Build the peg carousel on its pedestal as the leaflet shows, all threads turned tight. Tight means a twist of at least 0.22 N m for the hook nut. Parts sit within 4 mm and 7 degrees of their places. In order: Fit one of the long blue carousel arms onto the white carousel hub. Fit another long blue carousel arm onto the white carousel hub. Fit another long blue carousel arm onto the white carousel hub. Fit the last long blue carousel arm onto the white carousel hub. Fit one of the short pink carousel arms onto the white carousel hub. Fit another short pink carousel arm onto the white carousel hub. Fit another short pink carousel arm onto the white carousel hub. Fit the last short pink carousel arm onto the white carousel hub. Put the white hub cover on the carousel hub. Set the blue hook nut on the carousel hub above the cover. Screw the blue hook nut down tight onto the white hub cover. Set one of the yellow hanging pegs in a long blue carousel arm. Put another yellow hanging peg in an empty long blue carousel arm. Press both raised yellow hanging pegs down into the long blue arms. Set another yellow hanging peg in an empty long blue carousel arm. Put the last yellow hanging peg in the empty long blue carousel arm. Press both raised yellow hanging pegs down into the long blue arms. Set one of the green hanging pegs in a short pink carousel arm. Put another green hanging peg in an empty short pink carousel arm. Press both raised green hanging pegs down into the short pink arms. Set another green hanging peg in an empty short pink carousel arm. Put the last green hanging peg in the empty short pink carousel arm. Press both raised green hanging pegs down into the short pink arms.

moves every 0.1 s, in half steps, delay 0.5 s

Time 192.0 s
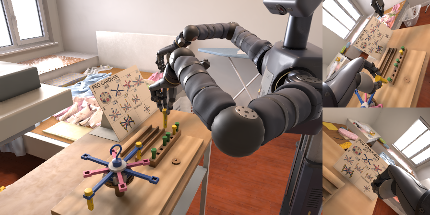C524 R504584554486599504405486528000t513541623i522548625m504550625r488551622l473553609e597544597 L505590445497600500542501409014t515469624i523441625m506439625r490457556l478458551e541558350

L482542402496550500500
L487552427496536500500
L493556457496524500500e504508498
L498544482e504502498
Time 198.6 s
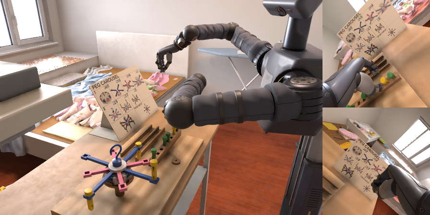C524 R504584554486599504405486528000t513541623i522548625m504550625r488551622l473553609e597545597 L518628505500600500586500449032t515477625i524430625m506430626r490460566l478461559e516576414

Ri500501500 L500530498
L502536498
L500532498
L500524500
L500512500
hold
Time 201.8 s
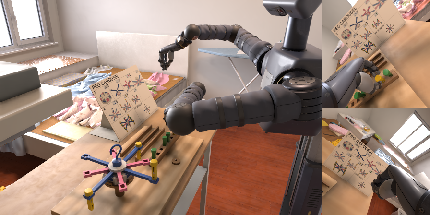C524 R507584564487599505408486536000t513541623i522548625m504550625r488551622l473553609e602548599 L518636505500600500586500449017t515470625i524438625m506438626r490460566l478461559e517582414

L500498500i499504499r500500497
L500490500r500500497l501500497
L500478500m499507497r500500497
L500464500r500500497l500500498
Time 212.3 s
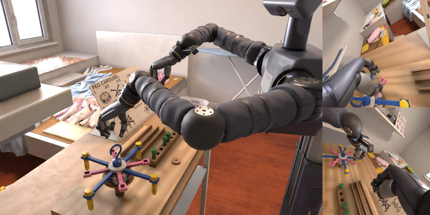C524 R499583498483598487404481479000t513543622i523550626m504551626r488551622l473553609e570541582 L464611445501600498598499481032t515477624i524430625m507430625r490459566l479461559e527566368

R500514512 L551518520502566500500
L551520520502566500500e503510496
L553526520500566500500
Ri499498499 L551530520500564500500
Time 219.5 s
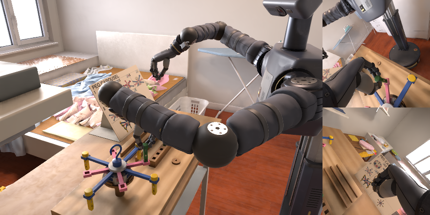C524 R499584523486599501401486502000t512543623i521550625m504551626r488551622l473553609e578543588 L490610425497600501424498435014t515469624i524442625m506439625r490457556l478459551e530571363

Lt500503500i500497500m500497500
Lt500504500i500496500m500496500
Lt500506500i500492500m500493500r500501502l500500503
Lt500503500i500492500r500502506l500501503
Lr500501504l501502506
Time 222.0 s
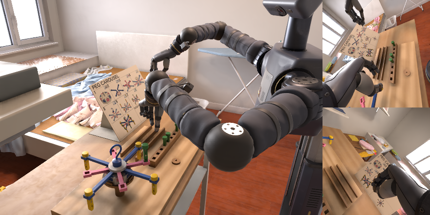C524 R499584523486599501401486502000t512543622i521550625m504551626r488551622l473553609e578542588 L498607454498600500532500405031t515476624i524430625m506430625r490460566l478461560e534566358

L517534556502434500500
L515540555500434500500e465524609
L514544545500444500500e478526599
L510544533500458500500e489528576
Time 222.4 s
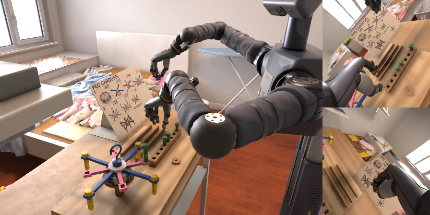C524 R499584523486599501401486502000t512543622i521550625m504551626r488551622l473553609e578542588 L502612466499600499574500433031t515476624i524430625m506430625r490460566l478461560e525567371

L506538517500476500500e496520545
L503528506e500516518
L502512500
L502504500500500500500
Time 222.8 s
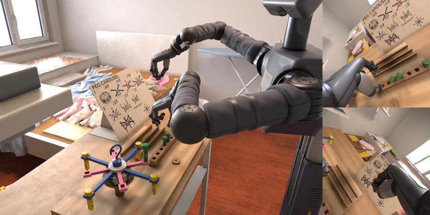C524 R499584523486599501401486502000t512543622i521550625m504551626r488551622l473553609e578542588 L505620478500600500597500475031t515476624i524430625m506430625r490460566l478461560e517573393

hold
hold
hold
hold
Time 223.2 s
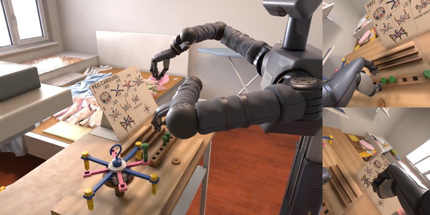C524 R499584523486599501401486502000t512543622i521550625m504551626r488551622l473553609e578542588 L506627482500600500600500490031t515476624i524430625m506430625r490460566l478461560e517576399

L500514500
L500530500
L500536500
L500532500
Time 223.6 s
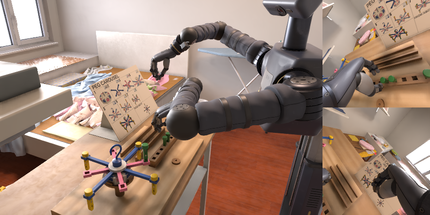C524 R499584523486599501401486502000t512543622i521550625m504551626r488551622l473553609e578542588 L507628482500600500600500490031t515476624i524430625m506430625r490460566l478461560e517577400

L502522500
L502514500
hold
Rt501501500
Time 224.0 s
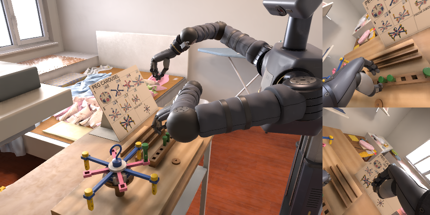C524 R499584523486599501401486502000t512543622i521550625m504551626r488551622l473553609e578542588 L507633482500600500600500491031t515476624i524430625m506430625r490460566l478461560e518580400

hold
hold
Lt500496500i500504500m500504500
L500500500
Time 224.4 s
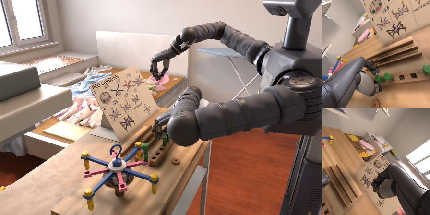C524 R499584523486599501401486502000t512543622i521550625m504551626r488551622l473553609e578542588 L507636482500600500600500490031t515476624i524430625m506430625r490460566l478461560e518582400

Lt500496500i500504500m500504500
Lt500497500i500504500m500504500
Lt500497500i500504500m500504500
Lt500497500i500504500m500504500
Lt500497500i500504500m500504500
Rt500501500 Lt500501500i500504500m500499500
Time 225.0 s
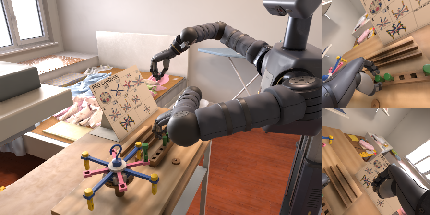C524 R499584523486599501401486502000t512543622i521550625m504551626r488551622l473553609e578542588 L507636482500600500600500490024t515472624i524434625m506434625r490460566l478461560e518582400

Li500504500m500499500
Lt500499500i500499500m500501500
Lt501493498i499500499m500504499r500500499l501499499
Lt501490498i499501499m500504499r500500497l501500497
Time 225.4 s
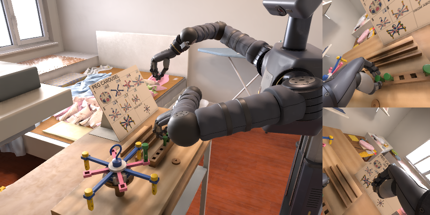C524 R499584523486599501401486502000t512543622i521550625m504551626r488551622l473553609e578542588 L507636482500600500600500490017t515470624i524439625m506438625r490460566l478461560e518582400

L500494500t501494499l501500497
L500484500t500494499i500504500r500500497
L500470500t500493498i500504499m500505498r500500497l501500497e496480500
L502458500t500492498i499504499e494472501
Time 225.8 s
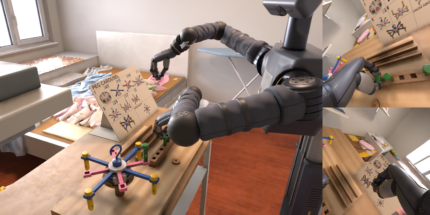C524 R499584523486599501401486502000t512543623i521550625m504551626r488551622l473553609e578542588 L507636482500600500600500490016t515470624i524440625m506438625r490460566l479461560e518582400

L495440495500502500500t500491498i499504499m499506498r500500497l500499498e495464493
L486424484500506500500i499504499r500499497l500500498e497454476
R499494492 L472416467500510500500l500500498
R497484478498496502500 L455420447498516500500
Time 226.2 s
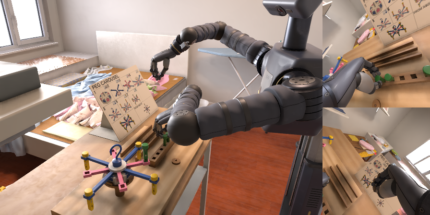C524 R499584523486599501401486502000t512543623i521550625m504551626r488551622l473553609e578542588 L507633482500600500600500490015t515469624i524440625m507438625r490460562l479461556e518580400

R495480456496488502500e486486488 L439428431498522500500r500499498l500499498
R494486432496482502500e473486479 L432438424498526500500
R491492410495476505500e460492471 L428448420498526500500
R489500393493470507500e451498462 L425456419498528500500t501490497i499505498r499499499l500499499
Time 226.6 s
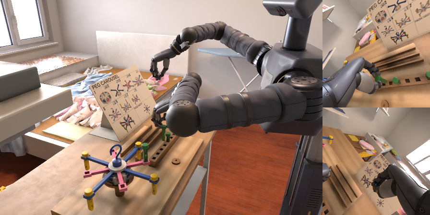C524 R499584522486599500401486502000t512543623i521550625m504551626r488551622l473553609e578542588 L502615477499600500599501485014t515469624i523441625m506439625r490460558l479461553e517570394

R487504383491468509500e446504456 L425462417498528500500t501489496m500506497
R487508381491466511500e443510451 L423468415498528500500t501487496i499505498m500507497r500498499l500499500
R487512381493466511500e443514449 L423472413498530502500l500499500
R487514383493468511500e445518444 L423478413498530502500t500488497r500499500
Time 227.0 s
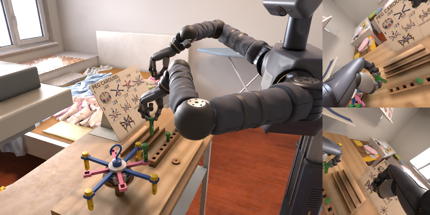C524 R497581505483598494402482487000t512543623i521550625m504551626r488551622l473553609e572540583 L487602460499600498594500466014t515469624i523441625m506439625r490459557l478460551e523563375

R487518383492468513500e446524440 L421486413498530500500
R485520383492468515500e448528436 L421492413498530500500
R485524383494470515500e449532430 L421504413496530502500
R488528385494470515500e453540427 L423518415496530502500
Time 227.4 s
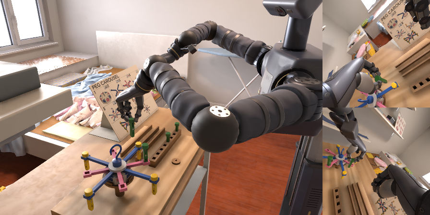C524 R495582481479597485409475467000t512543623i521550625m504551626r488551622l473553609e559541572 L473596443498600497586500449014t515468624i523441625m506439625r490457556l478459551e531562361

R488534387494470515500e459542427 L434532428498524500500
R486540389494472517500e464544426 L456544451498516502500
R488546405496476515500e471550431 L477546475498510502500
R493550430497482510500e482552450 L493534491
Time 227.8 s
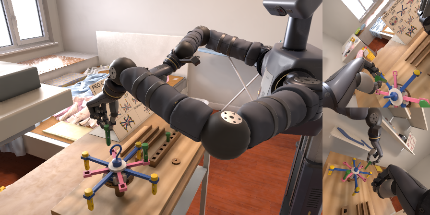C524 R492587455475593475422465448000t512543623i521550625m504551626r488551622l473553609e548547557 L455594423498600496572499431014t515469624i523441625m506439625r490457556l478458551e533563359

R495546458497488508500e490544471 L500520498
R498536484e494538487 L502506502498500500500
R500522498e498526498
R500512502
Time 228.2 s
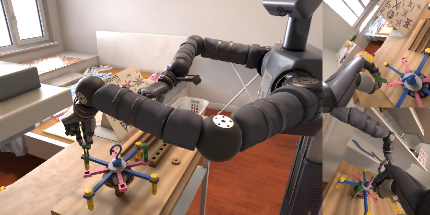C524 R490595430471590466439456434000t512543623i521550625m504551626r488551622l473553609e540556540 L445603412497600496562499422014t515469624i523441625m506439625r490457556l478458551e531567362

hold
hold
hold
hold
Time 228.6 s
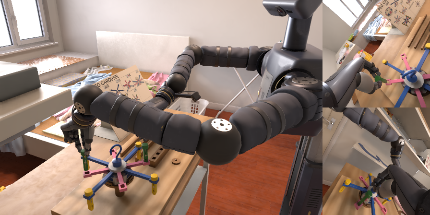C524 R489604424470588463444453432000t512543623i521550625m504551626r488551622l473553609e539564536 L445605412497600495562499421014t515469624i523441625m506439625r490457556l478458551e531567362

hold
hold
R502504500 L500508500498498498500
R504510498 L500516502496498497500
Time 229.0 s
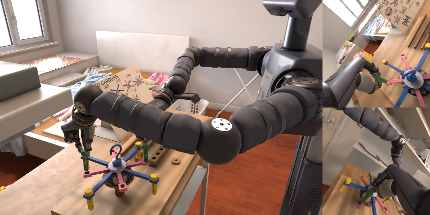C524 R489604424470588463444453432000t512543623i521550625m504551626r488551622l473553609e539564536 L445606411497600495562499421014t515469624i523441625m506439625r490457556l478458551e531567362

R504512498 L500516504496498497500
R502510500 L500512504
R502506500 L500510498504500498500
R500506500 L497508494508500497500
R500506500 L497506492508500497500
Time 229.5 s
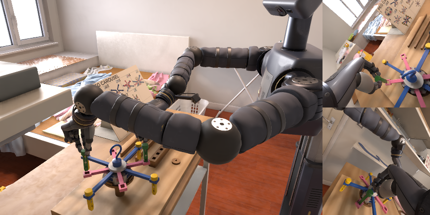C524 R489604424470588463444453432000t512543623i521550625m504551626r488551622l473553609e539565536 L445607411498600494562497422014t515469624i523441625m506439625r490457556l478458551e530568362

L498506496506500497500
hold
L500504500
R500502500
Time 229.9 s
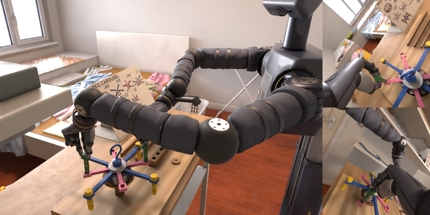C524 R490606424470588463444453432000t512543623i521550625m504551626r488551622l473553609e539567536 L445609411500600495563496422014t515469624i523441625m506439625r490457556l478458551e530569363

hold
L500504498
R500510500 L500510500
R500520500 L500518500
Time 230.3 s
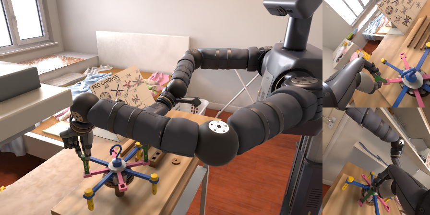C524 R490607424470588463444453432000t512543622i521550625m504551626r488551622l473553609e539567536 L444610411501600498563498422014t515469624i523441625m506439625r490457556l478458551e530570363

R500534502t500501500i500497499 L500530500500498498500
R498546502t501505498i500494498m500496498 L498540498
R496552502t501507497i499493497 L498546498500498500500
R496550502 L498546500
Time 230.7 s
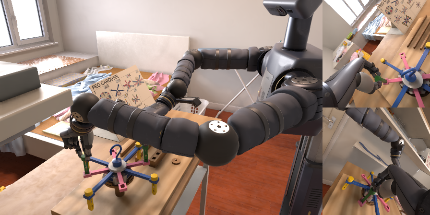C524 R490607424470588463444452432000t512544622i522550625m504551626r488551622l473553609e539568536 L444611411501600498563498422014t515469624i523441625m506439625r490457556l478458551e530570363

R498542500t501503499i499492497m501495498r500496500l500496500 L500536500
R498532500t501500500i499493498m501495498e501514496 L500528500
R498522502e502510500 L500520500
R498514502t502501500e502508502 L500514500
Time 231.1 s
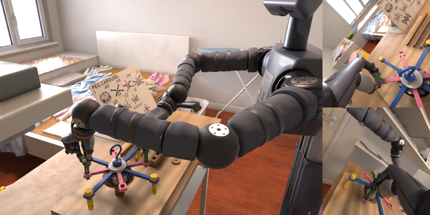C524 R490614424470588463444452432000t513546621i522550626m503552626r488551622l473553609e539575536 L445616411502600498563498423013t515469624i523441625m506439625r490457556l478458551e530573363

R498514502
hold
Rt502501501
hold
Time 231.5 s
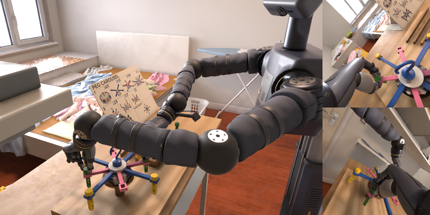C524 R490621424470588463445452432000t513546621i523549625m504551626r488547622l472550609e540579535 L445623411501600498564498423013t515469624i523441625m506439625r490457556l478458551e531575363

Rt503501501i498494498
Rt503502500i498497498m501496498r500504500l500504500
hold
Rt503504499i499494498
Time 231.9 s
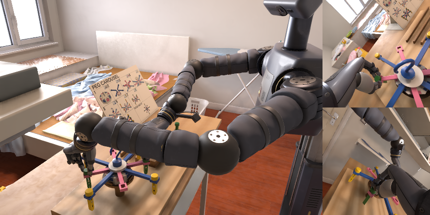C524 R490621424469588463445452432000t513546621i522549625m504552626r488547622l473549609e540579535 L445623411501600499564498423013t514469624i523441625m506439625r490457556l478458551e531576363

Rt503504498i499492497m500495497
R496514500t503500500i499491497r500497500l500496500
Rm500494498 L498510500500500498500
Rr500497500
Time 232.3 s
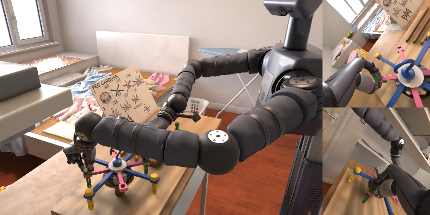C524 R490621425469588463445452432000t513547622i521551626m504552627r488549622l473551609e540579536 L445623411501600499564498423013t514468624i523441625m506439625r490457556l478458551e531576363

hold
Rt503500501
hold
hold
